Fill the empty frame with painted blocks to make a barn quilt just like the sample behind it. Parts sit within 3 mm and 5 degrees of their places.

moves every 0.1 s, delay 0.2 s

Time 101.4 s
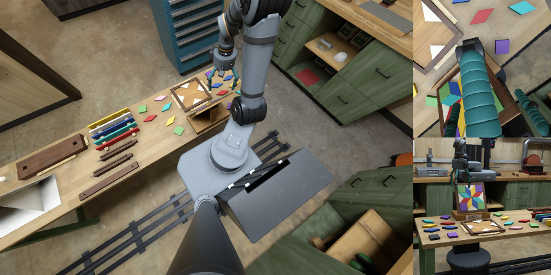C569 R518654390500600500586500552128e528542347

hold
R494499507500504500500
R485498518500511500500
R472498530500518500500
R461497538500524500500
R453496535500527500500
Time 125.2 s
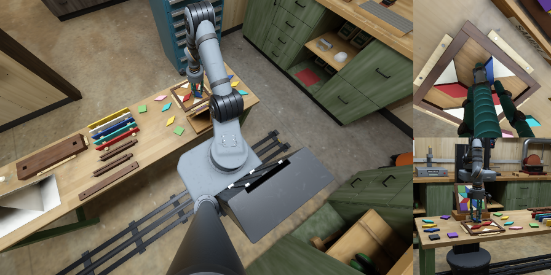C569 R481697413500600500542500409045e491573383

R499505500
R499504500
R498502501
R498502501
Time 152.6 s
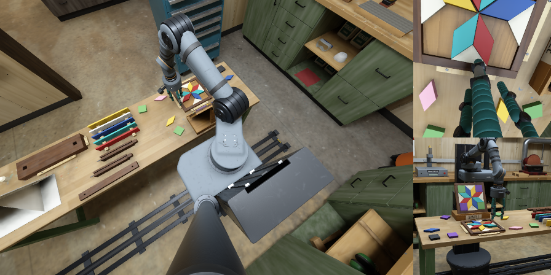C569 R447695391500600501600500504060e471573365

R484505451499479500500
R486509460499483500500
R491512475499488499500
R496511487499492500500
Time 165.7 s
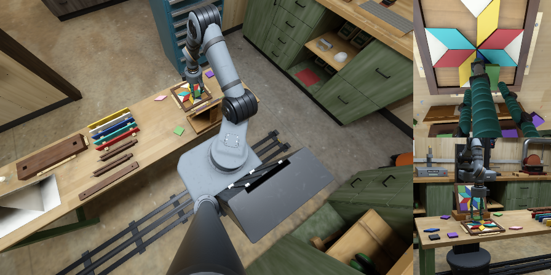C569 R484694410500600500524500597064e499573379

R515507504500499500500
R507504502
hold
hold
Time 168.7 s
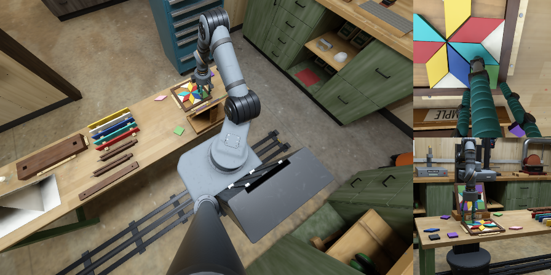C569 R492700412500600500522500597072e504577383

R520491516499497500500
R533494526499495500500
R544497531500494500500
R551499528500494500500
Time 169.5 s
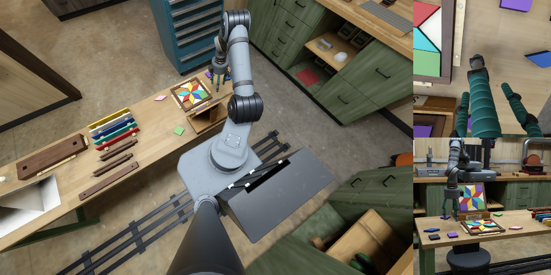C569 R524696427500600499507501600078e527580386

R535499458501494500500
R524500449500494499500
R517501446499494499500
R511506451499494500500
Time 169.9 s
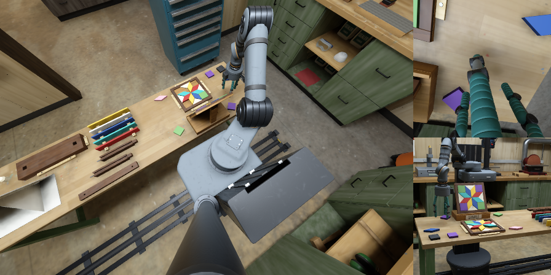C569 R540695411500600501497499600078e540572379

R506510461499495500500
R503512475499497500500
R501511487499498500500
R501507494
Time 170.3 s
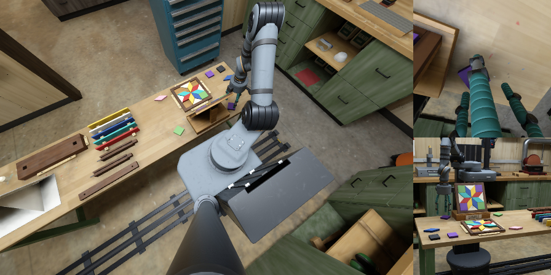C569 R544699394500600501489499599078e543570375

hold
hold
hold
R499504501
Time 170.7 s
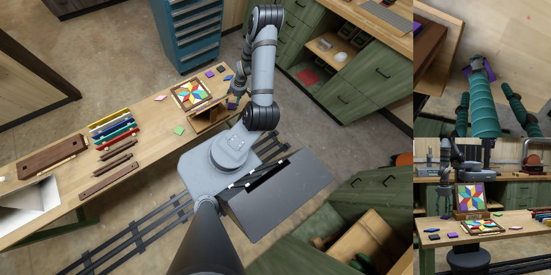C569 R544701392500600500488500599078e543571375

R499508501
R500509501
R500507501
R500504501
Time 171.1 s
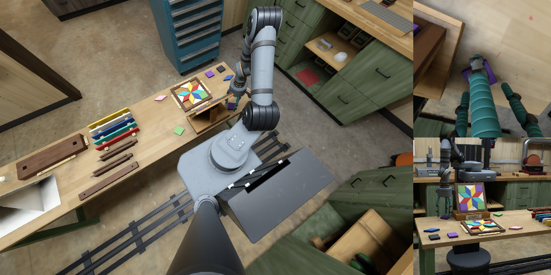C569 R544704392500600500488500599078e543573377

hold
hold
R500500499500500500480
hold
hold
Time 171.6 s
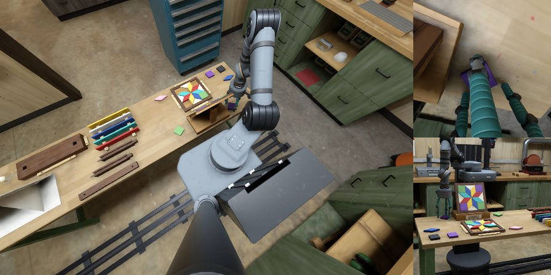C569 R544705392500600500488500599078e543574377

hold
hold
hold
R500500500500500500492
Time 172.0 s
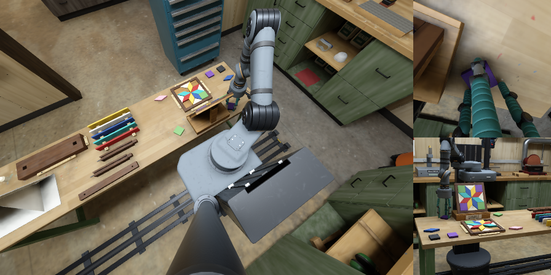C569 R544705392500600500488500599064e543574377

hold
hold
hold
hold
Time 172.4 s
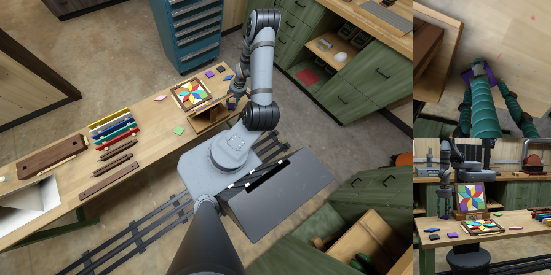C569 R544705392500600500488500599063e543574377

R500492500
R500483500
R500475500500502500500
R499468500499504500500
R498455501499506500500
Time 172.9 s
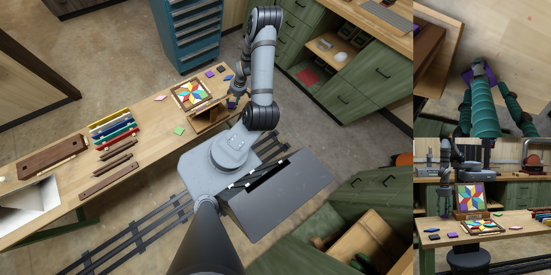C569 R544700392500600501489499599063e543568374

R497443501499508500500
R495438500500509500500
R493438500499509500500
R491440500499508500500
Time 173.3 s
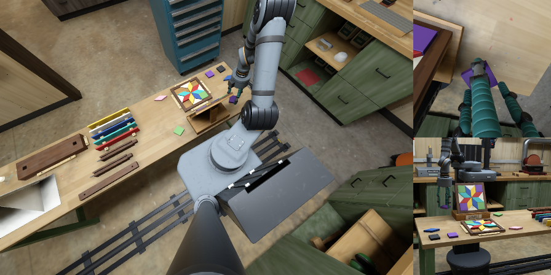C569 R543678392500600501499499600063e542552359

R489440502499508500500
R484441501499508500500
R478445501499508500500
R466458501499508500500e487493487
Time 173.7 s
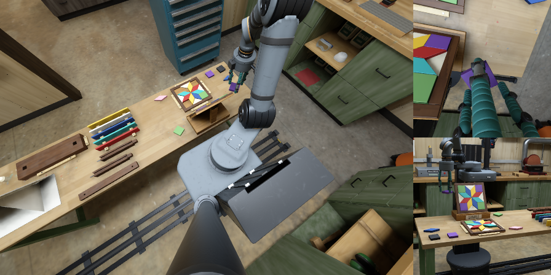C569 R539651393500600501512499599064e539541343

R452473502499509500500e481497497
R443488503499508500500
R438497502499508500500
R436500502500508500500
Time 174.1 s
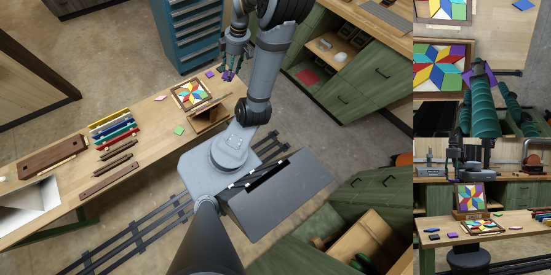C569 R522634393500600501525499597064e530539340

R437500502500508501500
R439500501500508501500
R440503501501508501500
R448518501501508501500
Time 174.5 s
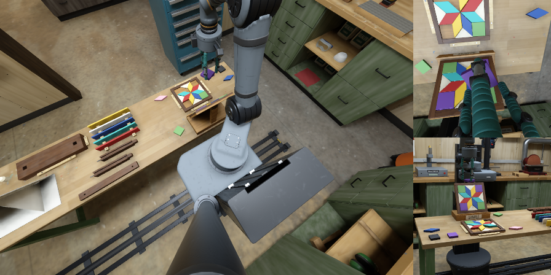C569 R494634394501600499537500593064e515541346

R458535501500508501500
R470549501500508501500
R481556502501508501500
R487559501501508501500
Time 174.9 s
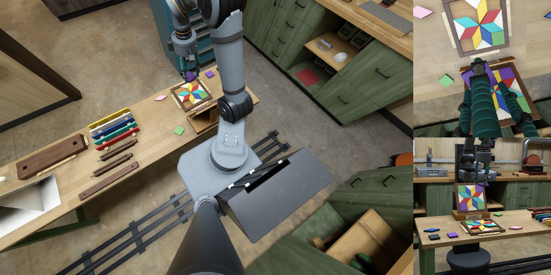C569 R472645395501600499549500587064e500546354

R491560500501508501500
R494561500501508501500
R496561500501508501504e484534522
R498554500501507501500
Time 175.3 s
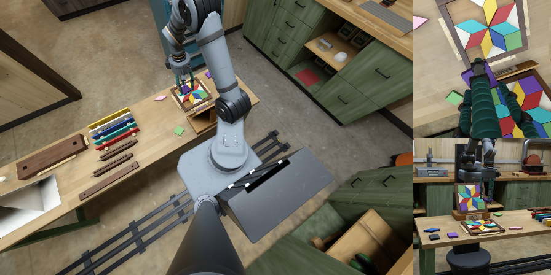C569 R466672395501600499560500580064e489558365

R501544500501506502500
R501531500501504501500
R501517500501502501500
R501506500
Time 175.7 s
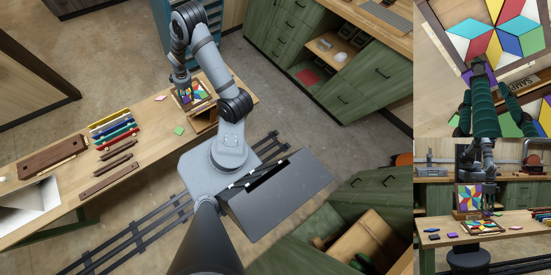C569 R465694395501600499568500574064e483571372

hold
R500500500
hold
hold
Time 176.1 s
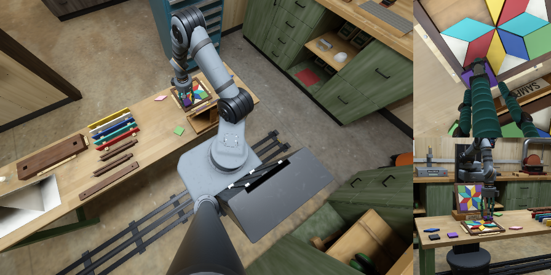C569 R465697395500600500568500573064e483572372

hold
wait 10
R501501500
R501502500
R501502500
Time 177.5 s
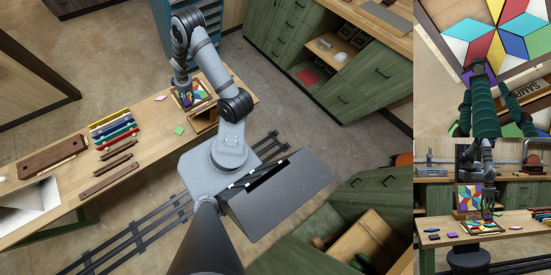C569 R465697395500600500568500573064e483572372

hold
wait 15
R500502500499501500500
R499504500
R499505501
